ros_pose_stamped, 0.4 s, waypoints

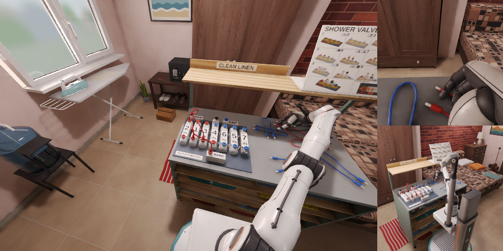R 856 -334 885, 8 45 -89, 91 -39 -12, 45, tips 20 21 174, 22 112 175, 8 62 106, -14 57 94, -30 55 85. Base. Head 14 43. Camera 23 174 1540, 71 17 -69, 23 -97 0
pose: {position: {x: 0.8556, y: -0.3344, z: 0.8852}, orientation: {x: -0.820, y: -0.521, z: -0.160, w: 0.175}}
gripper: {position: 0.0445}
thumb: {thumb_x: 0.0202, thumb_y: 0.0210, thumb_z: 0.1742}
index: {index_x: 0.0216, index_y: 0.1119, index_z: 0.1753}
middle: {middle_x: 0.0084, middle_y: 0.0618, middle_z: 0.1056}
ring: {ring_x: -0.0145, ring_y: 0.0569, ring_z: 0.0943}
little: {little_x: -0.0300, little_y: 0.0552, little_z: 0.0850}
base: {forward: 0.0000, left: 0.0000, turn_left: 0.000}
head: {pan: 0.236, tilt: 0.757}

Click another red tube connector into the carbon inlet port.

pose: {position: {x: 0.8583, y: -0.3345, z: 0.8856}, orientation: {x: -0.821, y: -0.520, z: -0.168, w: 0.169}}
gripper: {position: 0.0375}
thumb: {thumb_x: 0.0222, thumb_y: 0.0260, thumb_z: 0.1682}
index: {index_x: 0.0226, index_y: 0.1029, index_z: 0.1603}
middle: {middle_x: 0.0083, middle_y: 0.0619, middle_z: 0.1056}
ring: {ring_x: -0.0147, ring_y: 0.0570, ring_z: 0.0943}
little: {little_x: -0.0295, little_y: 0.0552, little_z: 0.0853}
